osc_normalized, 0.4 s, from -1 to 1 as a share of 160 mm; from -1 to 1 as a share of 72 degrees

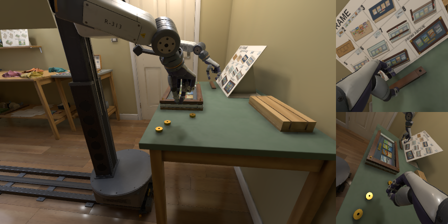R 362 -383 903, 0 0 -100, 54 84 0, 0, tips 15 45 122, 24 51 125, 6 51 126, -10 42 61, -22 40 55. L 683 178 862, 0 0 -100, -98 21 0, 32, tips 15 -23 124, 24 -70 125, 6 -71 125, -10 -40 66, -21 -39 59. Base. Camera 299 -889 1078, 5 92 -40, 100 -6 -3

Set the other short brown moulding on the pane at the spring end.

[0.000, 0.000, 0.000, 0.000, 0.000, 0.000, 1.00, 0.000, 0.000, 0.000, 0.000, 0.000, 0.000, 0.000, 0.000, 0.000, 0.000, 0.000, 0.000, 0.000, 0.000, 0.000, -0.002, 0.007, -0.009, 0.004, -0.001, 0.001, 0.32, 0.000, 0.000, 0.000, 0.000, 0.000, 0.000, 0.000, 0.000, 0.000, 0.000, 0.000, 0.000, 0.000, 0.000, 0.000, 0.000, 0.000, 0.000]
